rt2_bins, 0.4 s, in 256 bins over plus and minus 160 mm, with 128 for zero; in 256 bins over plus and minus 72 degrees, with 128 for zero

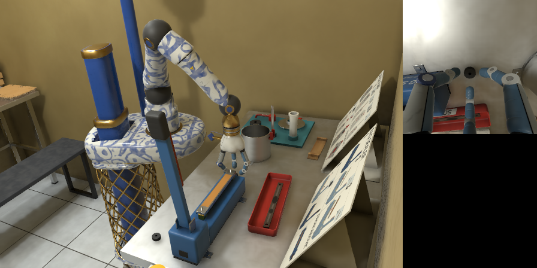R 370 -217 838, 1 -1 -100, 83 55 0, 41, tips 0 -29 147, 25 15 147, -25 14 146. Base. Camera 476 -1286 1533, -17 88 -45, 98 15 -10

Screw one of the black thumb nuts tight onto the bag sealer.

0 128 128 113 128 128 128 207 128 135 128 123 125 127 133 125 127 128 128 128
